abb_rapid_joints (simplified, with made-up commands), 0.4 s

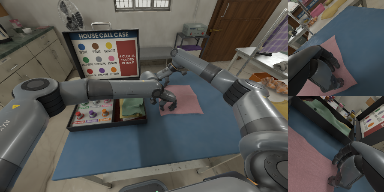R joints 61 54 -52 67 111 -74 -66, 656 -241 18, 0 1 -100, 13 99 1, 32, tips 15 19 124, 25 68 125, 6 68 124, -13 40 66. L joints 86 22 -84 91 95 -42 -11, 465 -217 17, -1 -1 -100, 6 100 -1, 27, tips 17 -25 124, 25 -68 125, 6 -68 124, -13 -40 67. Torso joints 542. Base. Head -11 46. Camera 128 -17 499, 68 -14 -72, -20 -98 0
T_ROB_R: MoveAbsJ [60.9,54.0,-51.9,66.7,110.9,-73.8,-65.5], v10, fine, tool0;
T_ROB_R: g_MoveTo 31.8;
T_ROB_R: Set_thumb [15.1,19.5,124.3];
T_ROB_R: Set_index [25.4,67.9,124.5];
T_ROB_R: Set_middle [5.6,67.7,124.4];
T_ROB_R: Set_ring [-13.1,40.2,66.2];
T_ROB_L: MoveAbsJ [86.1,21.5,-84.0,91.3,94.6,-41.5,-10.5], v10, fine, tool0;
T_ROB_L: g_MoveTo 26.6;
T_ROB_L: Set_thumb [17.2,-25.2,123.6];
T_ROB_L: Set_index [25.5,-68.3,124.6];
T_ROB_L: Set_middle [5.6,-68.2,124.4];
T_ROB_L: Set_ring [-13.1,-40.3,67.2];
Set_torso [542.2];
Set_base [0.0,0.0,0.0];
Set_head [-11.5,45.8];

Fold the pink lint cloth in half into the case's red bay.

T_ROB_R: MoveAbsJ [60.8,53.4,-51.8,66.0,111.2,-73.8,-65.9], v10, fine, tool0;
T_ROB_R: g_MoveTo 11.9;
T_ROB_R: Set_thumb [18.2,31.0,122.5];
T_ROB_R: Set_index [25.2,68.7,124.5];
T_ROB_R: Set_middle [5.6,68.3,124.3];
T_ROB_R: Set_ring [-13.1,40.2,66.5];
T_ROB_L: MoveAbsJ [85.8,21.8,-84.1,91.5,94.6,-41.5,-10.8], v10, fine, tool0;
T_ROB_L: g_MoveTo 33.3;
T_ROB_L: Set_thumb [16.4,-18.4,124.5];
T_ROB_L: Set_index [25.4,-68.4,124.6];
T_ROB_L: Set_middle [5.6,-69.0,124.9];
T_ROB_L: Set_ring [-13.3,-40.2,66.7];
